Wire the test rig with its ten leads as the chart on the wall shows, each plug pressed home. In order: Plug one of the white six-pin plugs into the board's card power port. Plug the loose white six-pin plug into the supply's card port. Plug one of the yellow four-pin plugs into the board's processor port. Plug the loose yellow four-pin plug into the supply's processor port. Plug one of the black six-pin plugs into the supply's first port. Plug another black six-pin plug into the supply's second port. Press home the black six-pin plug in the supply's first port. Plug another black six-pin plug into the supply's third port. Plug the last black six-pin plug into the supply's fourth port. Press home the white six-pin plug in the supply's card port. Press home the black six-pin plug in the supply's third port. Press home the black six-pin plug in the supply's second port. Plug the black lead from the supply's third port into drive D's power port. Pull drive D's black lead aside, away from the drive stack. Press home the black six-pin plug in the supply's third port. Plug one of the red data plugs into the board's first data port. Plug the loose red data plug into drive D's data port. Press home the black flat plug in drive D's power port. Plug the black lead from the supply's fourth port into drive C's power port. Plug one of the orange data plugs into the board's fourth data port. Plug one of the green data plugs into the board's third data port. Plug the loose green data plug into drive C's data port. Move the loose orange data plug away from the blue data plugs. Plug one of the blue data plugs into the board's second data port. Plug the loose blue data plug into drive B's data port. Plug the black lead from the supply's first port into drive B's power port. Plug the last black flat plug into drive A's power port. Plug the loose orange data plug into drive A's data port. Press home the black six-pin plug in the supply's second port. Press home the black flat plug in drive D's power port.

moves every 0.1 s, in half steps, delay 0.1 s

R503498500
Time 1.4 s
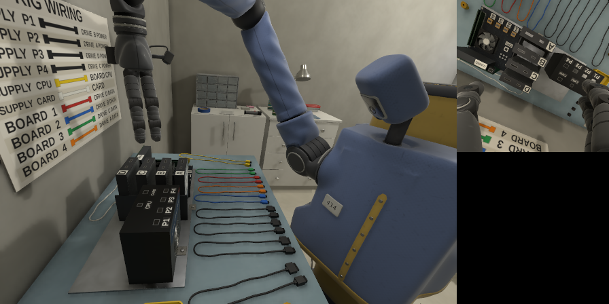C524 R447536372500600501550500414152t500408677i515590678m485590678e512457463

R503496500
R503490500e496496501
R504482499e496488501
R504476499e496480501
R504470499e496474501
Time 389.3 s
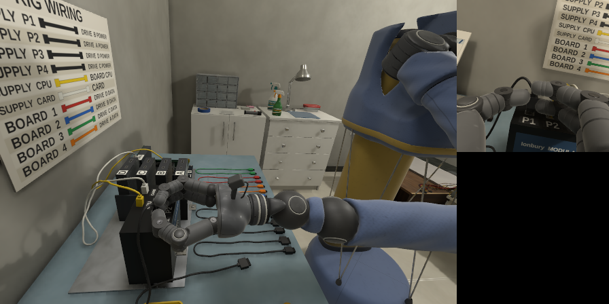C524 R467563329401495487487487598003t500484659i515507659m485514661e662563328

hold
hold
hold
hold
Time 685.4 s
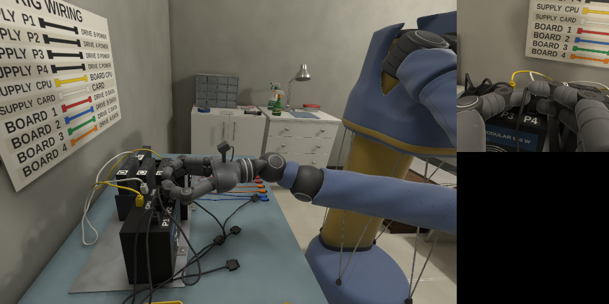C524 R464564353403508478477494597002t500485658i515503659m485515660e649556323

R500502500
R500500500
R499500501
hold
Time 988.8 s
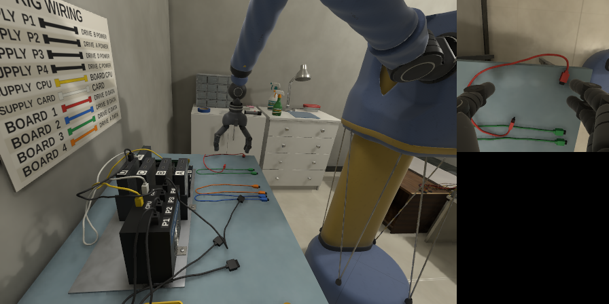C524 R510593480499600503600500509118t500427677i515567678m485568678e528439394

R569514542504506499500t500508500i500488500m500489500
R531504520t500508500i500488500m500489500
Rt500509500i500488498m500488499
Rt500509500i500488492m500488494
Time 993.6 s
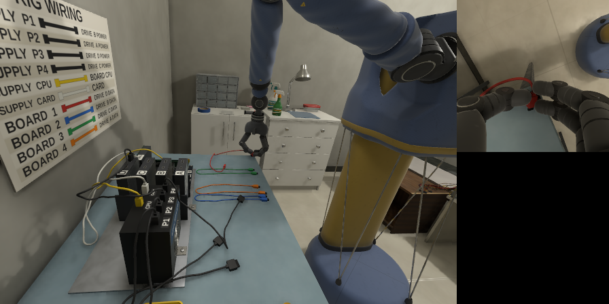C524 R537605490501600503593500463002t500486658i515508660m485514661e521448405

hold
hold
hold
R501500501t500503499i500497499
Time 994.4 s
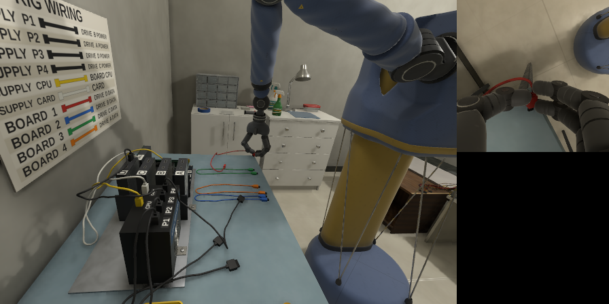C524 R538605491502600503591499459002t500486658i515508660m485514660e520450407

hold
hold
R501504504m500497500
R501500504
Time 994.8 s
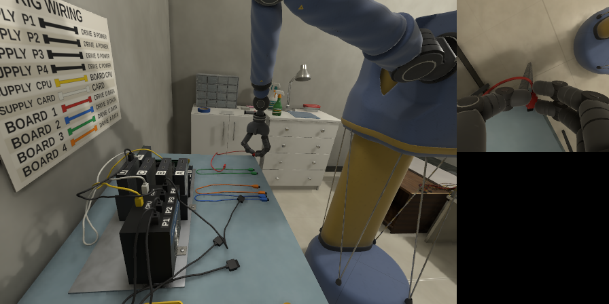C524 R538605491502600502591499459003t500486658i515509660m485514659e520450407

hold
R503500503
hold
hold
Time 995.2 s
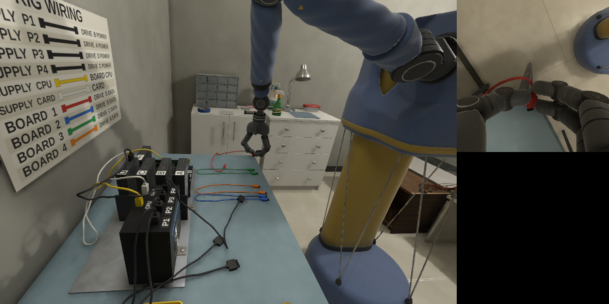C524 R538605491502600502591499459003t500486658i515509660m485514660e520450407

Rt500501500i500500499m500498500
Rt500499500i500503499m500501500
Rt500496500i500507500m500503500
Ri500508500m500503500
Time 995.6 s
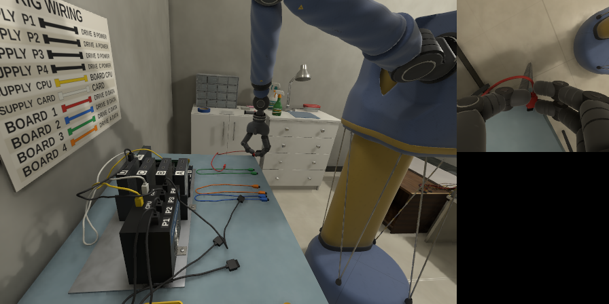C524 R538605491502600503591499459005t500485658i515510660m485514660e520450407

R501500501t500496500m500503500
Rt500498500
Rm500501500
hold
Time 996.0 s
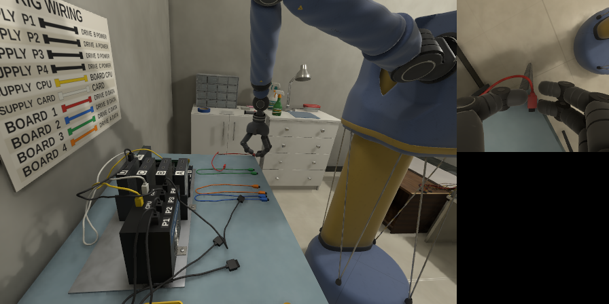C524 R538605491502600503591499459014t500481658i515517660m485517660e520450407

R501500501
R501502501
R501502501
hold
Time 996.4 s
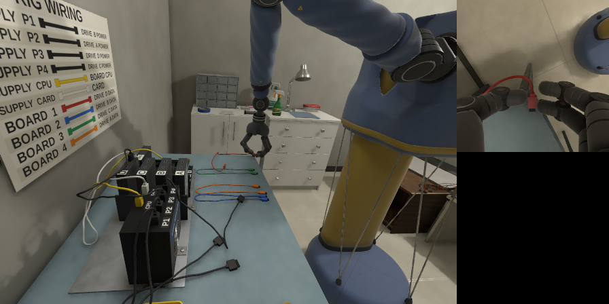C524 R538606491502600503591499459014t500481658i515517660m485517660e520450407

hold
hold
R503498500
R501500499
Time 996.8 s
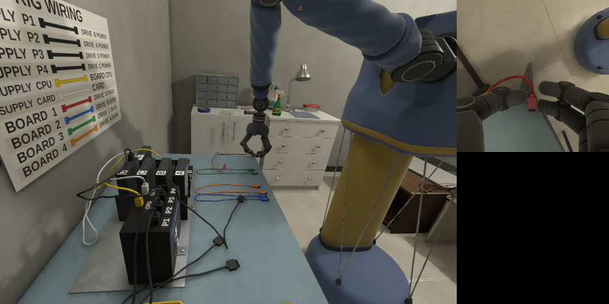C524 R538606491502600503591499459014t500481658i515517660m485517660e520450407

R501502499
R501504501
R501504501
R503504500
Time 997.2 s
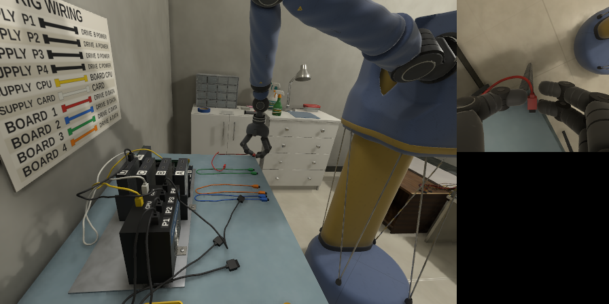C524 R538607491502600503591499459014t500481658i515517660m485517660e520451408

hold
hold
Rt500501500
R501498501t500501501
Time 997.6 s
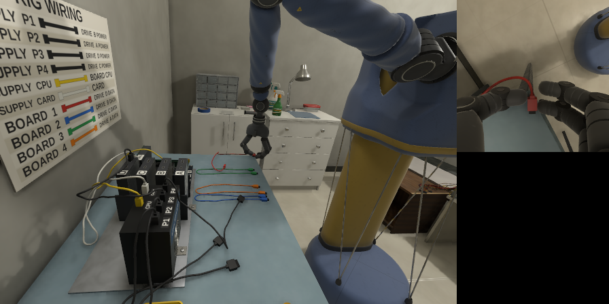C524 R538608491502600503591499459014t500481658i515517660m485518660e520451408

hold
hold
R501498499
hold
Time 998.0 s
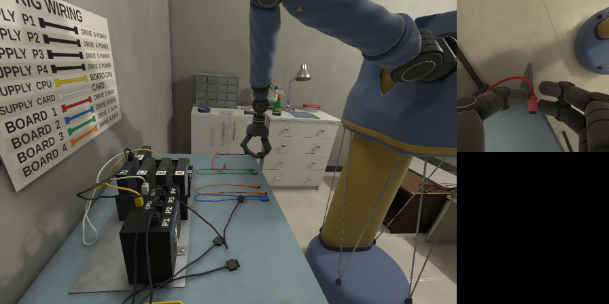C524 R538608491502600503591499459014t500481659i515517660m485518660e520451408

hold
Rt500505499i500496500m500496500
Ri500495500m500495500
Ri500495500m500501500
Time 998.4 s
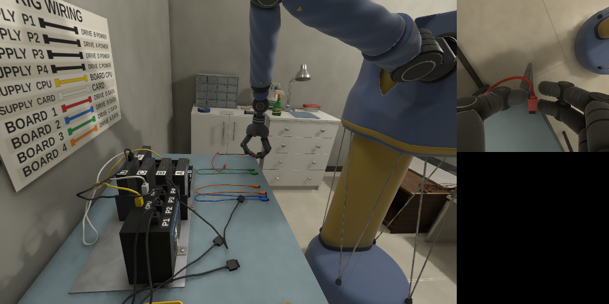C524 R538607491502600503591499459012t500482659i515516660m485517660e520451408

Rt500500499i500495500m500500499
Ri500495500
Ri500495500
Rt500503498i500500499m500498499
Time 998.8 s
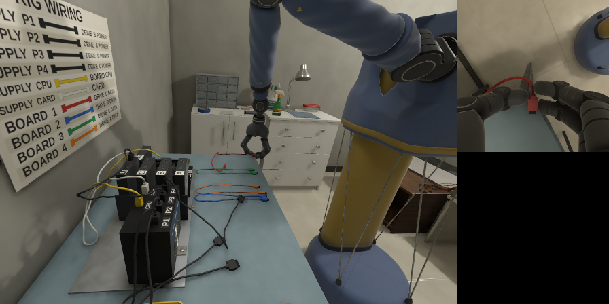C524 R538608491502600503591499459009t500482659i515510660m485518660e520451408

Rt500507497i500498498m500495498
Rt500511495i500495497m500492497
Rt500511494i500494496m500492496
R503498497i500495497m500491496
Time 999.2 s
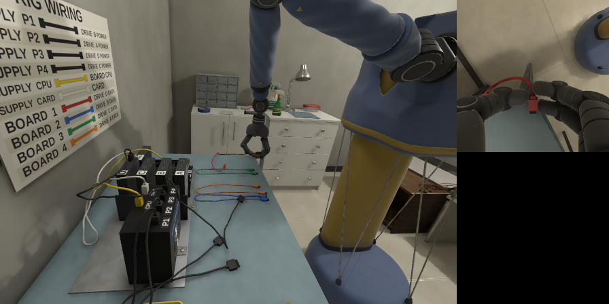C524 R538608491502600503591499459006t500484659i515507659m485517660e520451408

hold
Rt500510495
Ri500495498
hold
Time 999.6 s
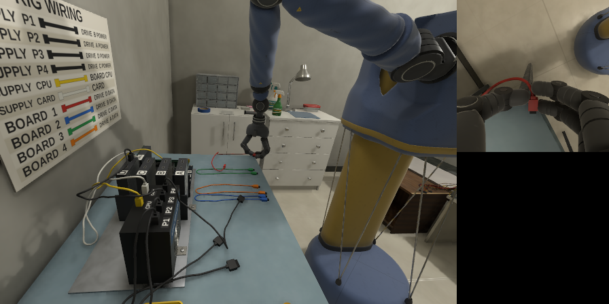C524 R538608491502600503591499459005t500484658i515507658m485517660e520451408

Rm500491496
R501492496
R501486496
R499478493t500511494m500490496
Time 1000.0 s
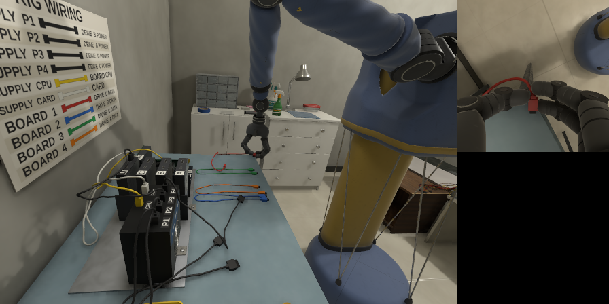C524 R538607491502600503591499459005t500484659i515507659m485517660e520451408

R496472490i500495497
R493466487
R493466490t500507497i500496499m500493497
R496478493t500504498i500498500m500495498
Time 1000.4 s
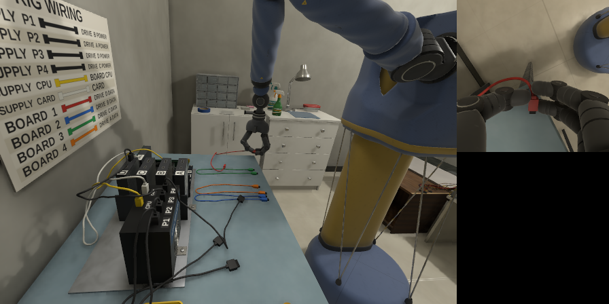C524 R537601489502600503591499459003t500486658i515507659m485516660e522447404

hold
R501498501t500505497
hold
R500494497503498500500
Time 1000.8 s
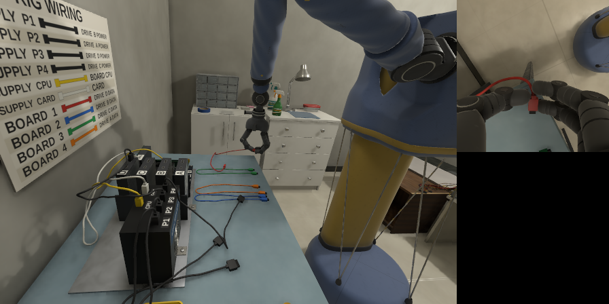C524 R536600488502600503591499459005t500485659i515508660m485516661e523445403

R488480470510490499500
R474466442517480495500
R470456426523474492500t500506497i500496498m500494497
R468456422526472492500t500507496i500496497m500493497
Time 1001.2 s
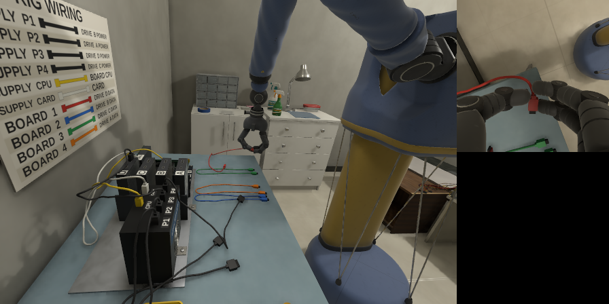C524 R532595480504599511595500469005t500485659i515508660m485516661e529438393

R470458423527470493500t500508495i500495497m500492496e589456382
R470462426527472496500t500509495i500494497m500491496
R473464429527472496500t500510495i500494497
R477466430527472499500t500509495
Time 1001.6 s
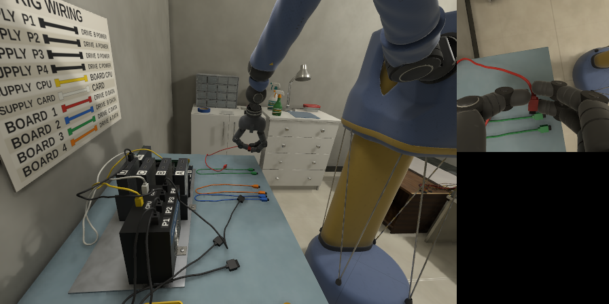C524 R526587465503595531599500490004t500485658i515507659m485516661e548428368

R480470430528472500500t500508496i500495498m500492497
R481472432527474502500t500506497i500496498m500493497
R481474435527474502500t500505498i500498499m500495498e594528408
R481474438525472503500e596536412
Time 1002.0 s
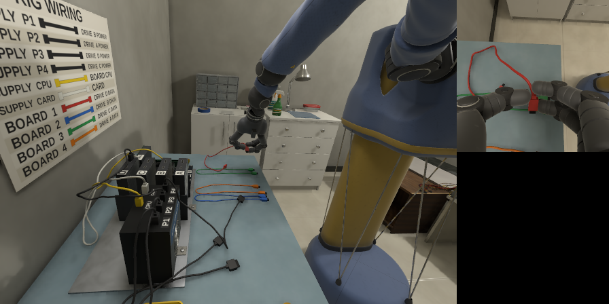C524 R521581450495587549599500510004t500485659i515507660m485516661e570430344

R484476438525472506500i500497498m500494497e603548411
R487476438527474507500e607556418
R484476438527474507500e606560425
R484476438525474509500e605564433
